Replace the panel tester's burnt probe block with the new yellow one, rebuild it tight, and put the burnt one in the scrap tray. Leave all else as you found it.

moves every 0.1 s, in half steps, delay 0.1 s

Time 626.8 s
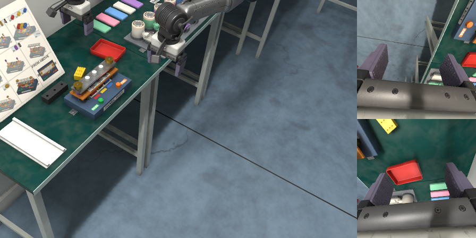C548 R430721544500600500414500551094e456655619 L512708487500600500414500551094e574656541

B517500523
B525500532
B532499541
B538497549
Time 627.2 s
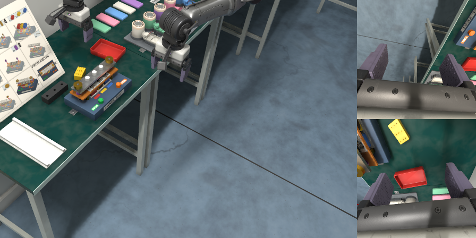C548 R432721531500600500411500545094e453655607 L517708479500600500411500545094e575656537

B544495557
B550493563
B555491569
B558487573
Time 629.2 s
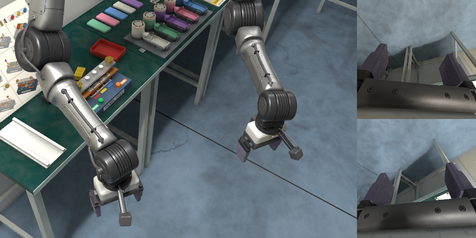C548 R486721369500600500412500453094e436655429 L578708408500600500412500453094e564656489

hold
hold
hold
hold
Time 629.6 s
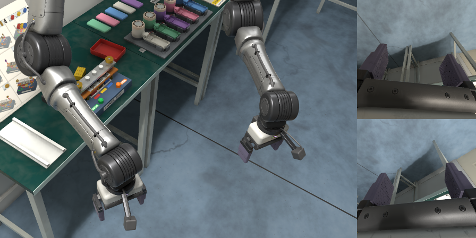C548 R489721366500600500413500451094e437655426 L579708408500600500413500451094e564656488

R492500520500542500460
R479500547500584500460
R467504583500594500460
R459504603500590500460
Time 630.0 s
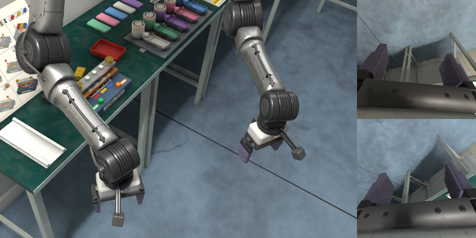C548 R486721371500600500402500480089e436657433 L579708408500600500413500451094e564656488

R453504614500582500460
R450504619500572500500
R450504621500566500500
R450504621500562500500
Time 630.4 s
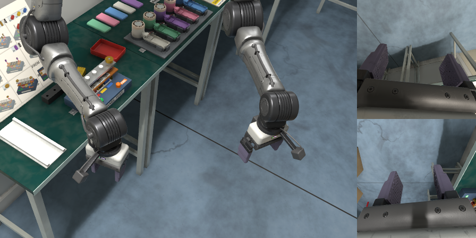C548 R477721395500600500408500540053e428663460 L579708408500600500413500451094e564656488

R450504619500560500500
R450504619500558500500
R452506619500558502500
R452506619500558502500e504456632
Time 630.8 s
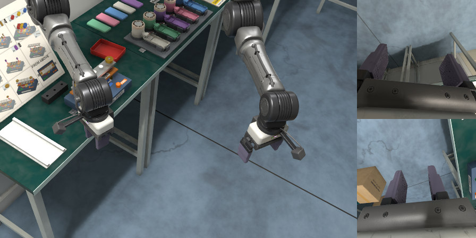C548 R466722421500600500436501577040e425661490 L579708408500600500413500451094e564656488

R452506619500558500500e507446629
R450506619500558500500e519438627
R450506621500562500500e521432616
R452508619500568500500e503426600
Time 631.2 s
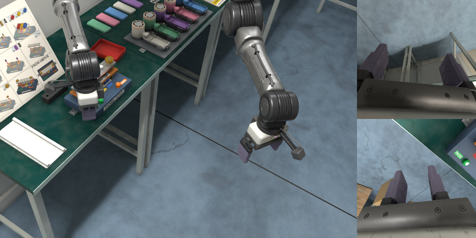C548 R456723443500600500470500595040e428650519 L579708408500600500413500451094e564656488

R449508617500578500500e485424581
R453510612500586500500e488426570
R464514592500594500500e494444550
R475514565500594500500e492464528
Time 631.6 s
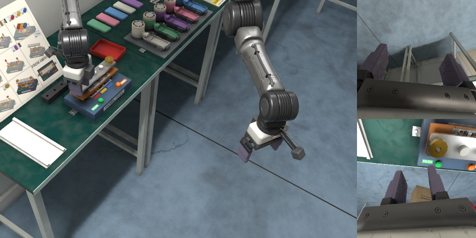C548 R444725472500600500532500595040e427633538 L579708408500600500413500451094e564656488

R486508532500560500500e492482510
R496504509502522500500e496496501
Re498502498
hold
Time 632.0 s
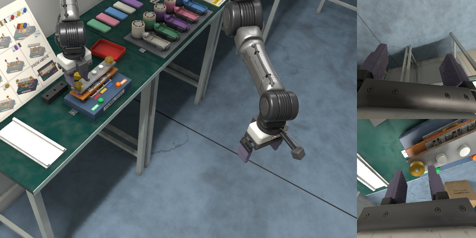C548 R441727481500600500570500571040e425628542 L579708408500600500413500451094e564656488

R500502500
R500516500
R502530500
R502534500
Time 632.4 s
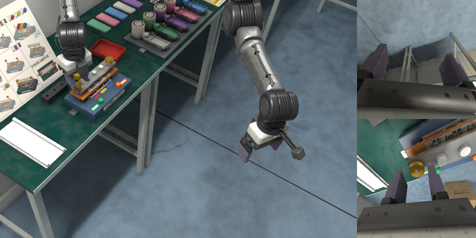C548 R441728481500600500570500571040e426629541 L579708408500600500413500451094e564656488

R502528500500500500476
R500516500
hold
hold
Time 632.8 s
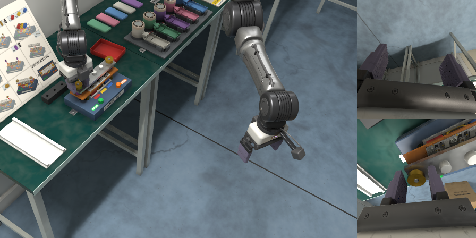C548 R441734481500600500570500571038e427632539 L579708408500600500413500451094e564656488

hold
hold
hold
hold
R500500500500452500500e445498483
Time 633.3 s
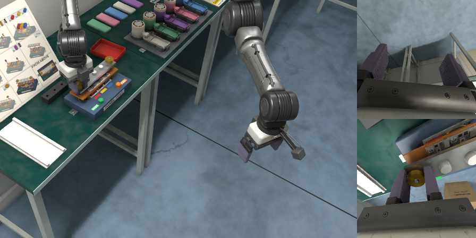C548 R441734481500600500570500571028e427632539 L579708408500600500413500451094e564656488

R500500500498406500500
R500500500500388500500e386498445
R500500500500386500500
R500500498500388500500e397502420
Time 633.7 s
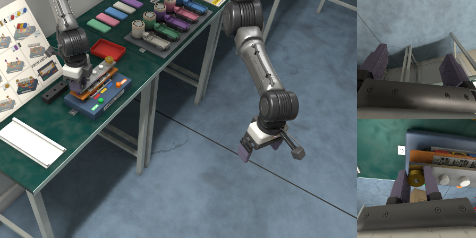C548 R442734481500600500512500599027e411632532 L579708408500600500413500451094e564656488

R500500498500388500500
R500500498500386500500
R500500498500386500500e429506399
R500500498500388500500
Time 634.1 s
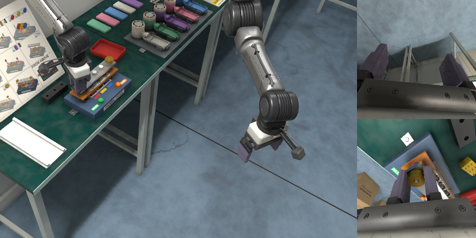C548 R441734481500600500434500575027e391633514 L579708408500600500413500451094e564656488

R502500498500388500500
R502500498500388500500e465508395
R502500498500386500500
R502500498500386500500
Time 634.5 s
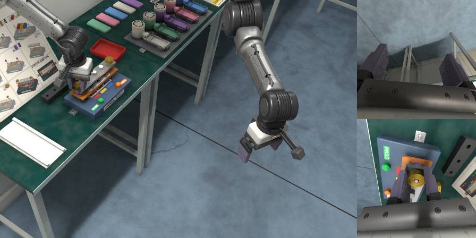C548 R441734481500600500400500502027e381634493 L579708408500600500413500451094e564656488

R503500497500386500500
R503500497500388500500
R503500497500388500500
R504500499500388500500e510510422
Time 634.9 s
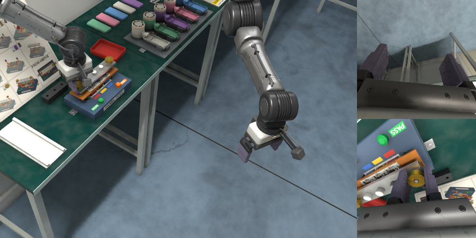C548 R441734481500600500432500426027e379636474 L579708408500600500413500451094e564656488

R504500499500386500500
R504500499500386500500
R504500499500388500500
R504500501500388500500
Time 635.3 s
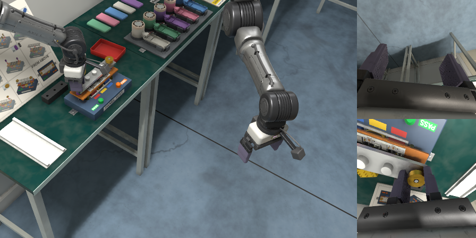C548 R441734481500600500510500401027e381637458 L579708408500600500413500451094e564656488

R504500501500388500500
R504500501500388500500
R504500501500388500500e529508447
R505500503500388498500
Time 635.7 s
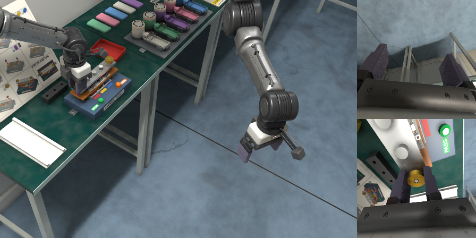C548 R441734481500600500581500441027e385639447 L579708408500600500413500451094e564656488

R503500503500394498510
R503500503500434500509
hold
R502500502500498498500
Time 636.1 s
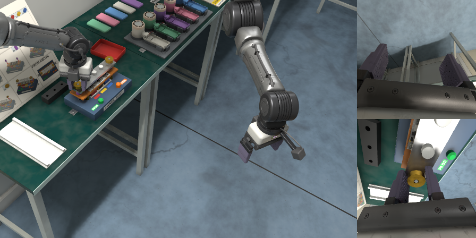C548 R441734481499600500600501498036e390640438 L579708408500600500413500451094e564656488

R500500498500508498500
R500500498500550500500
R500500500500594500500
R500500502500614500500
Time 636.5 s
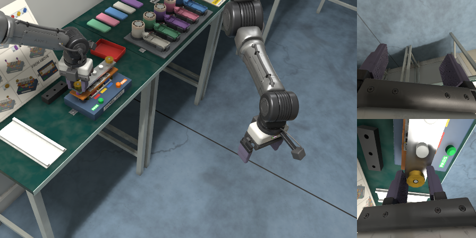C548 R441734481500600500596500473036e389640440 L579708408500600500413500451094e564656488

R500500500500618500500
R500500500500618500500e478494548
R500500500500618500500
R502500500500616500500
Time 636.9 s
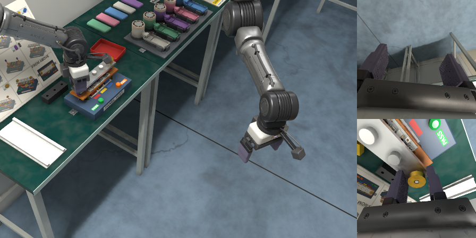C548 R441734481500600500541500409036e383638451 L579708408500600500413500451094e564656488

R500500500500616500500
R500500500500616500500
R500500500500618500500
R500500500500618500500e492492569
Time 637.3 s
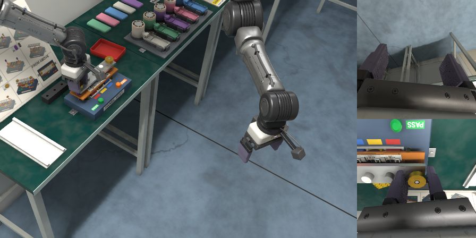C548 R441734481500600500466501406036e380637464 L579708408500600500413500451094e564656488

R500500500500618500500
R500500498498616500500
R500500500498616500500
R500500502500616500500e516492593
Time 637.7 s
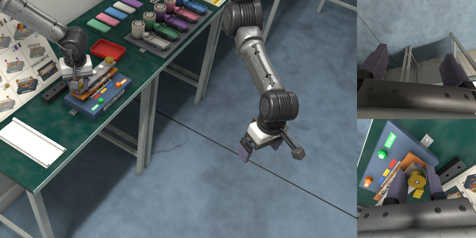C548 R441734481500600500406500467036e379635481 L579708408500600500413500451094e564656488

R500500500500618500500
R500500498500616500500
R500500502500616500500e547494604
R500500500500616500500
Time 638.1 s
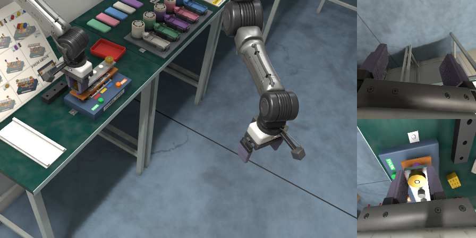C548 R441734481500600500421500561036e384633503 L579708408500600500413500451094e564656488

R500500500498616500500e574494599
R500500500498618500500
R502500500500616500500e598498585
R502500500500616500500
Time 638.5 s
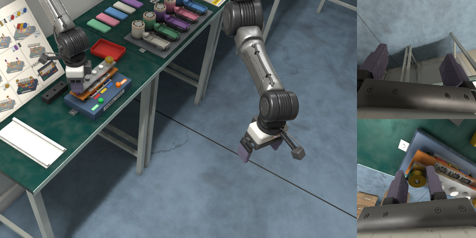C548 R441734481500600500498500600036e400632524 L579708408500600500413500451094e564656488

R502500500500616500500e614502564
R502500502500616500500e612502547
R500500500500608502480e575502527
R502500500500568502500e528500508
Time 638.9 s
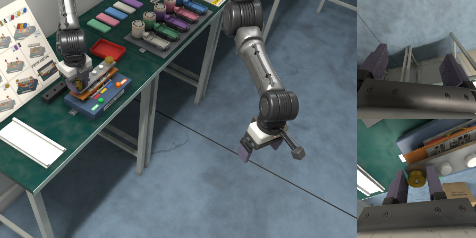C548 R441734481501600500568499573036e423632538 L579708408500600500413500451094e564656488

hold
R500500498498502500500
hold
hold
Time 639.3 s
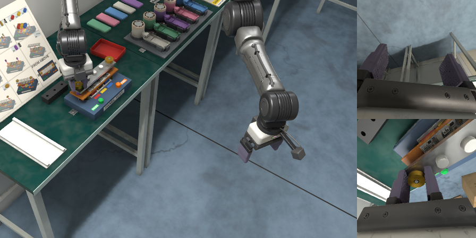C548 R441734481500600500587500550029e427632539 L579708408500600500413500451094e564656488

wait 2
R502500498500450500500e478500492
R502500498500402500500
R502500498500384500500e394500455
R500500500500382500500
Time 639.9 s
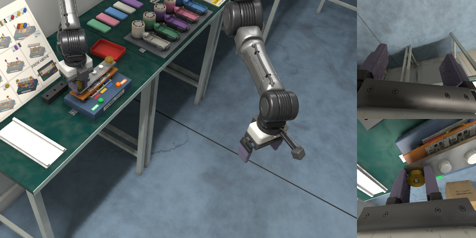C548 R441734481500600500564500577027e421632537 L579708408500600500413500451094e564656488

R500500500500382500500e389502423
R500500498500382500500
R500500498500382500500e410504403
R500500498500382500500
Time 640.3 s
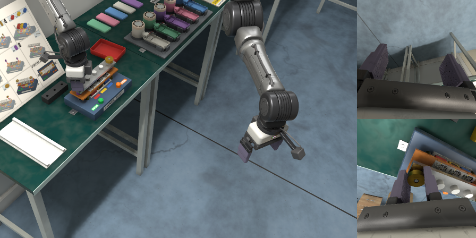C548 R441734481500600500481500598027e397632522 L579708408500600500413500451094e564656488

R500500498500382500500e434508393
R502500498500382500500
R502500498500382500500e460510390
R502500498500384500500
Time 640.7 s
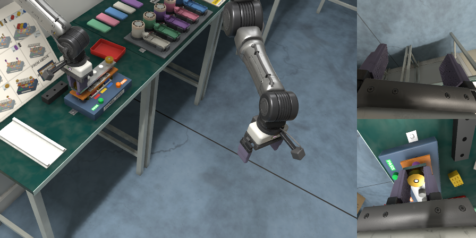C548 R441734481500600500418500557027e383634500 L579708408500600500413500451094e564656488

R502500498500384500500
R502500498500382500500
R503500497500382500500e498510406
R503500497500382500500
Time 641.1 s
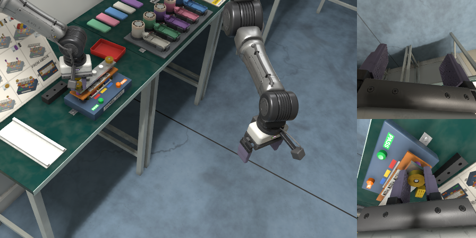C548 R441734481500600500407500462027e378635479 L579708408500600500413500451094e564656488

R503500497500382500500
R504500499500382500500
R504500499500384500500
R504500499500382500500
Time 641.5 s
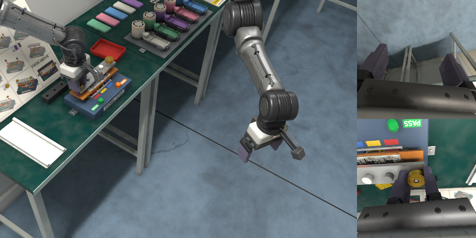C548 R441734481500600500470500405027e380637462 L579708408500600500413500451094e564656488

R504500501500382500500e523508436
R504500501500382500500
R504500501500384500500
R504500501500384500500
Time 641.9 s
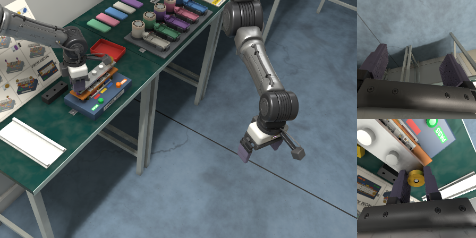C548 R441734481500600500555500416027e384638449 L579708408500600500413500451094e564656488

R504500501500382500500
R503500503500390500510
R503500503500432500509
R503500503500474500500
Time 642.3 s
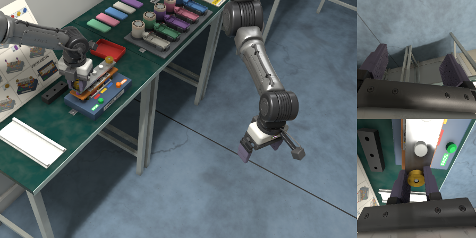C548 R441734481500600500599500487027e390640439 L579708408500600500413500451094e564656488

hold
R502500498500510500500
R500500498500550500500
R500500500500594500500e478496533
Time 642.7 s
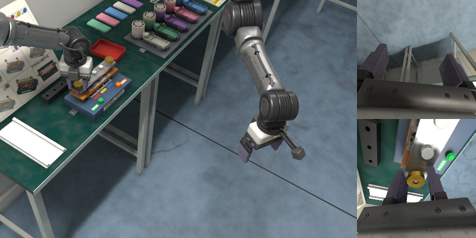C548 R441734481500600500600500496037e391640438 L579708408500600500413500451094e564656488

R498500502500614500500
R500500500500618500500
R500500500500618500500
R500500500500618500500
